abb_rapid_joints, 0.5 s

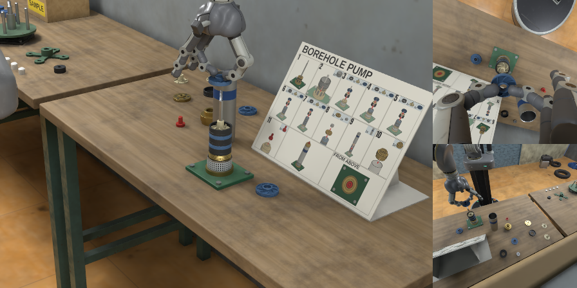R joints 18 30 16 100 -25 60 -136, 610 -57 248, 0 1 -100, -51 86 0, 16, tips 0 -23 158, 30 100 175, 0 16 160, -30 100 175. Torso joints 794. Base. Camera -6 -1420 806, 37 82 -44, 92 -40 2
MoveAbsJ [18.4,29.5,15.8,100.1,-25.5,60.3,-135.7], vmax, fine, tool0;
g_MoveTo 16.0;
Set_thumb [0.0,-23.2,158.2];
Set_index [30.3,99.7,174.8];
Set_middle [0.0,16.2,160.1];
Set_ring [-30.3,99.5,174.9];
Set_torso [794.2];
Set_base [0.0,0.0,0.0];

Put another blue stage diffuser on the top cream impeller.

MoveAbsJ [18.3,30.0,15.2,99.2,-26.1,61.1,-135.3], vmax, fine, tool0;
g_MoveTo 1.0;
Set_thumb [0.0,-19.7,156.0];
Set_index [30.3,99.4,174.9];
Set_middle [0.0,9.4,157.0];
Set_ring [-30.3,99.3,175.0];
